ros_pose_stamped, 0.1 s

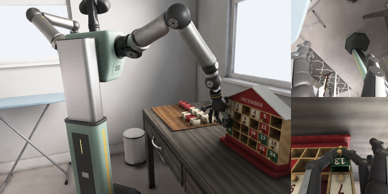R 98 -708 899, 15 -21 -97, 77 64 -3, 7, tips 0 -13 145, 23 77 145, 0 11 146, -23 78 145. L 359 430 1197, 0 0 -100, 0 -100 0, 126, tips 0 76 145, 23 -74 147, 0 -74 147, -23 -74 147. Base. Camera -940 -756 1303, 88 41 -24, 40 -91 -5
right_pose: {position: {x: 0.0980, y: -0.7081, z: 0.8989}, orientation: {x: 0.418, y: 0.899, z: -0.067, w: 0.112}}
right_gripper: {position: 0.0068}
right_thumb: {thumb_x: 0.0000, thumb_y: -0.0131, thumb_z: 0.1446}
right_index: {index_x: 0.0230, index_y: 0.0772, index_z: 0.1453}
right_middle: {middle_x: 0.0000, middle_y: 0.0113, middle_z: 0.1462}
right_ring: {ring_x: -0.0230, ring_y: 0.0777, ring_z: 0.1451}
left_pose: {position: {x: 0.3588, y: 0.4300, z: 1.1969}, orientation: {x: 1.000, y: 0.000, z: -0.001, w: 0.000}}
left_gripper: {position: 0.1261}
left_thumb: {thumb_x: 0.0000, thumb_y: 0.0757, thumb_z: 0.1449}
left_index: {index_x: 0.0230, index_y: -0.0740, index_z: 0.1466}
left_middle: {middle_x: 0.0000, middle_y: -0.0740, middle_z: 0.1466}
left_ring: {ring_x: -0.0230, ring_y: -0.0740, ring_z: 0.1466}
base: {forward: 0.0000, left: 0.0000, turn_left: 0.000}

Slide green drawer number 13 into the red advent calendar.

right_pose: {position: {x: 0.0987, y: -0.7086, z: 0.8992}, orientation: {x: 0.418, y: 0.899, z: -0.068, w: 0.116}}
right_gripper: {position: 0.0000}
right_thumb: {thumb_x: 0.0000, thumb_y: -0.0061, thumb_z: 0.1416}
right_index: {index_x: 0.0230, index_y: 0.0771, index_z: 0.1454}
right_middle: {middle_x: 0.0000, middle_y: -0.0007, middle_z: 0.1412}
right_ring: {ring_x: -0.0230, ring_y: 0.0777, ring_z: 0.1450}
left_pose: {position: {x: 0.3589, y: 0.4300, z: 1.1968}, orientation: {x: 1.000, y: 0.000, z: -0.001, w: 0.000}}
base: {forward: 0.0000, left: -0.0001, turn_left: 0.000}
